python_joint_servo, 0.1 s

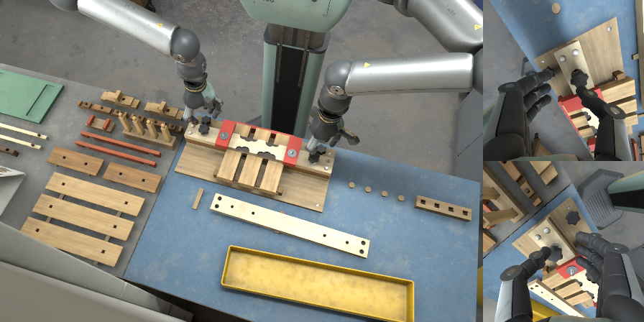R joints 99 46 -115 138 -73 -9 31, 339 -196 116, -1 0 -100, -85 53 1, 40, tips 0 -30 145, 23 28 146, 0 28 146, -23 28 146. L joints 105 37 -121 138 -66 -8 -24, 342 169 119, 1 1 -100, 87 -50 0, 40, tips 0 30 145, 23 -27 146, 0 -28 147, -23 -27 147. Torso joints 844. Base. Camera 898 125 1064, -42 -15 -90, -29 96 -3
right.servo_j([1.723, 0.799, -2.006, 2.412, -1.269, -0.164, 0.550])
right.gripper.move(0.040)
right.move_thumb(0.000, -0.030, 0.145)
right.move_index(0.023, 0.028, 0.146)
right.move_middle(0.000, 0.028, 0.146)
right.move_ring(-0.023, 0.028, 0.146)
left.servo_j([1.834, 0.643, -2.119, 2.403, -1.158, -0.142, -0.421])
left.gripper.move(0.040)
left.move_thumb(0.000, 0.030, 0.145)
left.move_index(0.023, -0.027, 0.146)
left.move_middle(0.000, -0.028, 0.147)
left.move_ring(-0.023, -0.027, 0.147)
torso.move(0.844)
base.move(0.000, 0.000, 0.000)

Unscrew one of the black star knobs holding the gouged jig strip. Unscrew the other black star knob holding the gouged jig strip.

right.servo_j([1.713, 0.785, -1.977, 2.377, -1.285, -0.138, 0.989])
right.move_thumb(0.000, -0.030, 0.144)
left.servo_j([1.853, 0.628, -2.132, 2.372, -1.137, -0.120, -0.878])
left.gripper.move(0.041)
left.move_index(0.023, -0.028, 0.146)
left.move_middle(0.000, -0.028, 0.146)
torso.move(0.842)
